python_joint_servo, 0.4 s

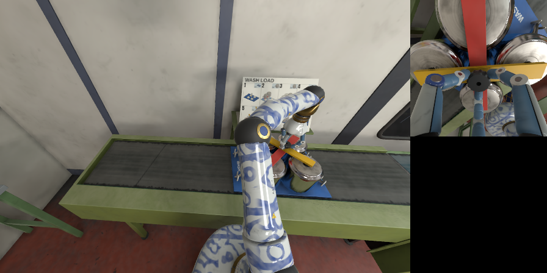R joints -17 52 -77 77 51 88 115, 541 -203 196, 0 0 -100, -98 -18 0, 36, tips 0 -26 145, 23 13 145, -23 13 145. Torso joints 580. Base. Camera 23 155 705, 73 4 -68, 6 -100 0
arm.servo_j([-0.299, 0.913, -1.349, 1.339, 0.885, 1.538, 2.003])
arm.gripper.move(0.036)
arm.move_thumb(0.000, -0.026, 0.145)
arm.move_index(0.023, 0.013, 0.145)
arm.move_middle(-0.023, 0.013, 0.145)
torso.move(0.580)
base.move(0.000, 0.000, 0.000)

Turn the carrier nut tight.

arm.servo_j([-0.300, 0.906, -1.341, 1.339, 0.877, 1.533, 1.882])
arm.gripper.move(0.042)
arm.move_thumb(0.000, -0.030, 0.145)
arm.move_index(0.025, 0.015, 0.146)
arm.move_middle(-0.026, 0.014, 0.146)
